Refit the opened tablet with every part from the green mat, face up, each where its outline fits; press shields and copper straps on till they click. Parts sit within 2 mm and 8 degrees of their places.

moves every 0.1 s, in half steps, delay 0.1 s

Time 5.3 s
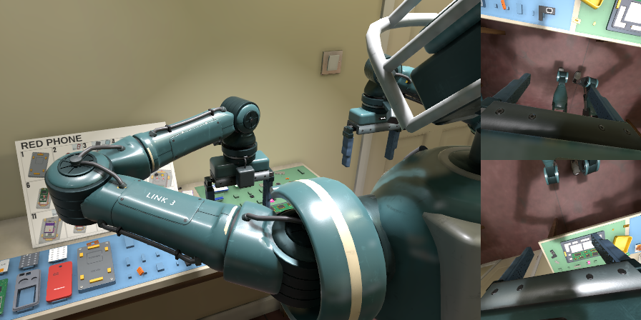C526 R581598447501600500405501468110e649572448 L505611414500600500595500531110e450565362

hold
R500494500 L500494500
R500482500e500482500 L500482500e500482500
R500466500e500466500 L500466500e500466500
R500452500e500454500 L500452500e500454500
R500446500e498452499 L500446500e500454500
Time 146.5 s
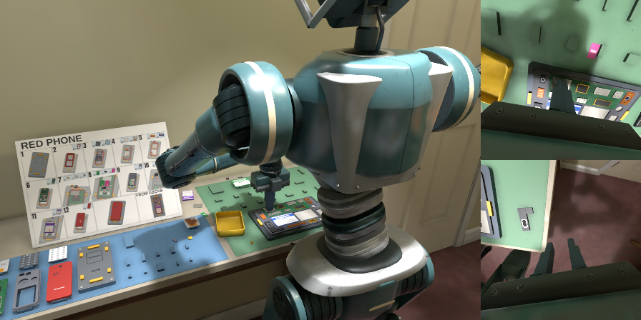C526 R610648504500600499570501571027e675558492 L529660492501600500592499539000e465602449

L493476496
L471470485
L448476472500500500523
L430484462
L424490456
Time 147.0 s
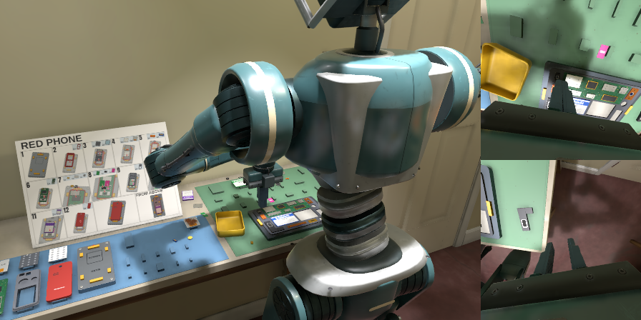C526 R610648504500600499570501571027e675558492 L519655487501600500592499539008e456600442

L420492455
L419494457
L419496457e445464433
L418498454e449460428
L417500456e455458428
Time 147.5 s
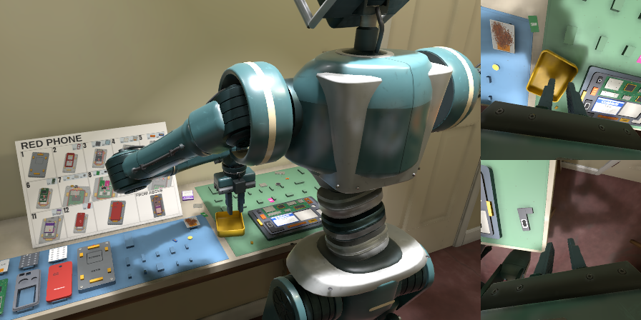C526 R610648504500600499570501571027e675558492 L497654476501600500592499539023e441591424

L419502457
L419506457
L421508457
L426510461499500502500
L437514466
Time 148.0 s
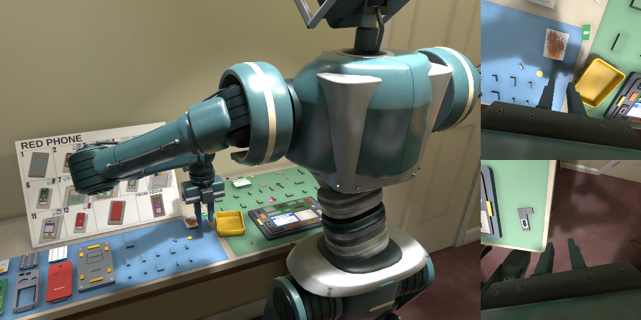C526 R610648504500600499570501571027e675558492 L476655465500600500592499539023e433581405

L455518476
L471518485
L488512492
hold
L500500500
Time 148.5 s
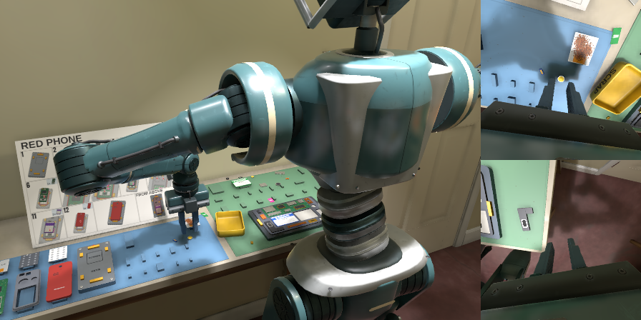C526 R610648504500600499570501571027e675558492 L469659461500600500592500539023e432578400

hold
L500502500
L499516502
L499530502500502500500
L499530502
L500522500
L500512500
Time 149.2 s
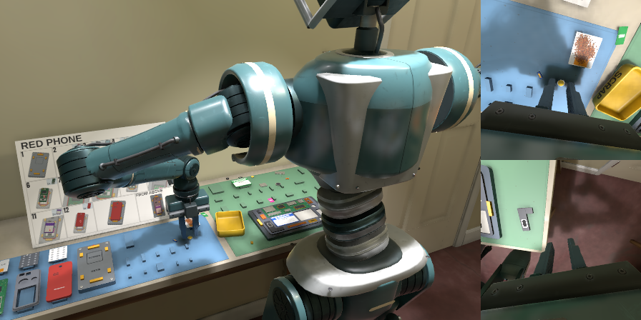C526 R610648504500600499570501571027e675558492 L469664462500600500592500538023e433581401

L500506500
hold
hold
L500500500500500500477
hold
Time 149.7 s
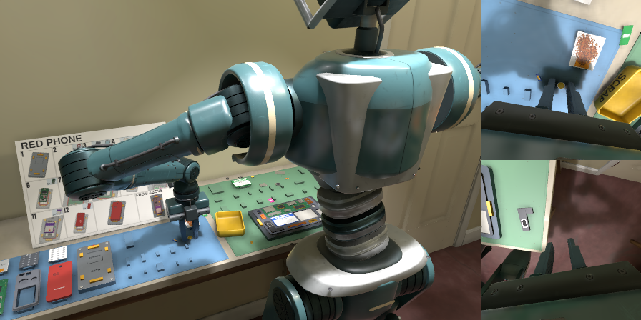C526 R610648504500600499570501571027e675558492 L469665462500600500592500538022e433581401

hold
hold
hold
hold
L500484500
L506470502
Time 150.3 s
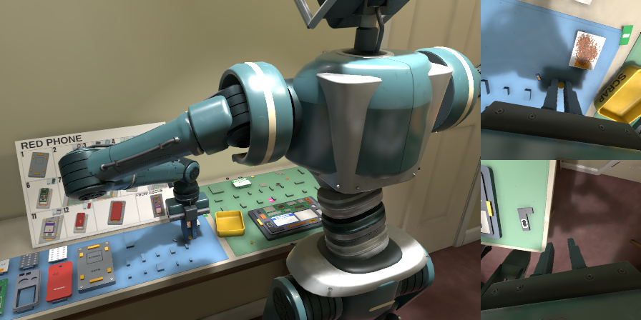C526 R610648504500600499570501571027e675558492 L469664462500600500593500538012e433580401

L528464511
L554470521
L577480530e512530556
L588488535
L593492537
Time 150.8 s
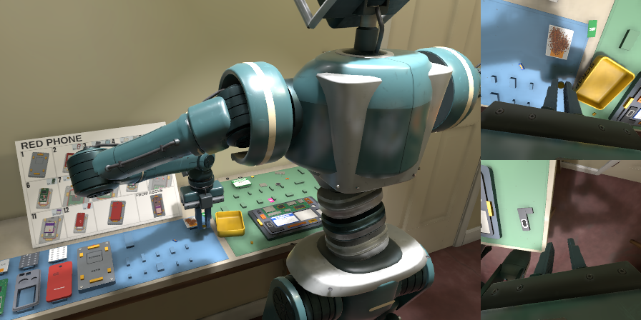C526 R610648504500600499570501571027e675558492 L484657467500600500592500538012e435585411

L593494537
L593496537
L593496537
L593496537e555536580
L593498539e560530577
